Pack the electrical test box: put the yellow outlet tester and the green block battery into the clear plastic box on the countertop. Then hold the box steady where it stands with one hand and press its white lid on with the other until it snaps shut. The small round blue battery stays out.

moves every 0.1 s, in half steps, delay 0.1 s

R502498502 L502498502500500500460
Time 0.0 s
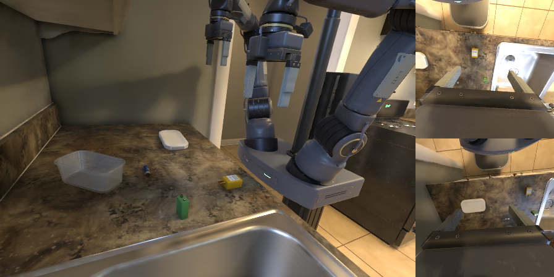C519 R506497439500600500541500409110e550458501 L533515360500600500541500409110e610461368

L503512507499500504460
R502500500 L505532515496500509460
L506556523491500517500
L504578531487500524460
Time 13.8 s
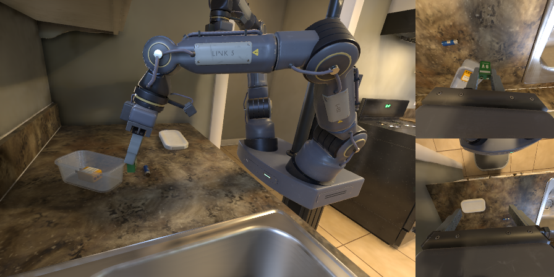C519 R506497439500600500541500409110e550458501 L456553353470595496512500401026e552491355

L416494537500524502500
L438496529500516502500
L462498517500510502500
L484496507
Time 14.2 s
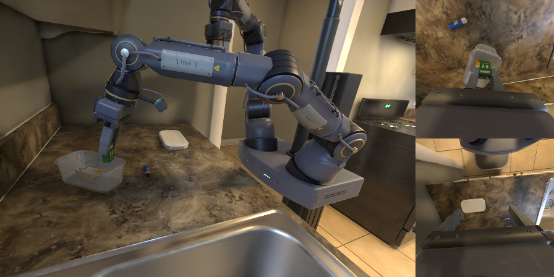C519 R506497439500600500541500409110e550458501 L442553359469595501499500400026e538503365

L496496501
hold
hold
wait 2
L504498501
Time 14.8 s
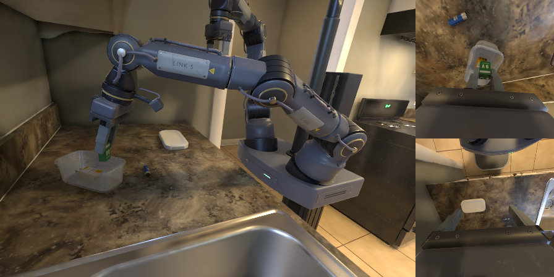C519 R506497439500600500541500409110e550458501 L441553360469595501498500400026e537504365

hold
L504498499
hold
L504498501
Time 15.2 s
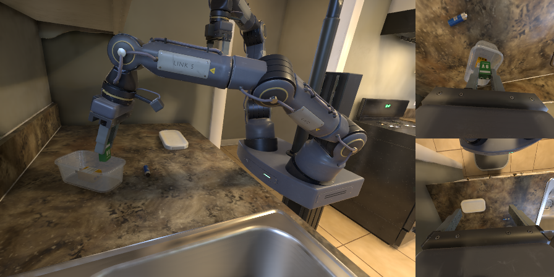C519 R506497439500600500541500409110e550458501 L441553359469595501498500400026e538504365

hold
L502508502
L500526502
L500542502
L502550500
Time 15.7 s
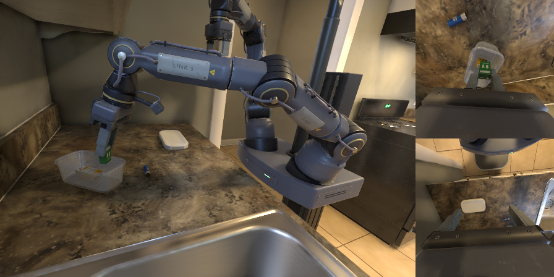C519 R506497439500600500541500409110e550458501 L441557360469595500498500400026e538505364

L502546500500500500500
L502536500
L502528500
L504524501
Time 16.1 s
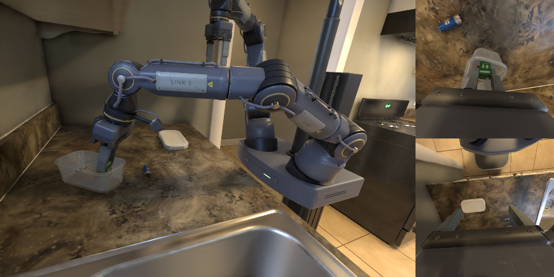C519 R506497439500600500541500409110e550458501 L441567360469595501499500400026e537507362

L504518503500500500510
L502506500500500500507
L502500500
hold
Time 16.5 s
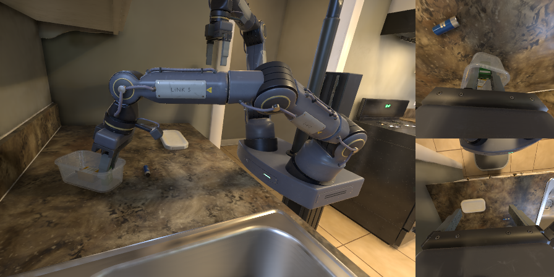C519 R506497439500600500541500409110e550458501 L441570360469595501498500400035e537508362

hold
hold
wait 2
L510474500
L518448501e516476493
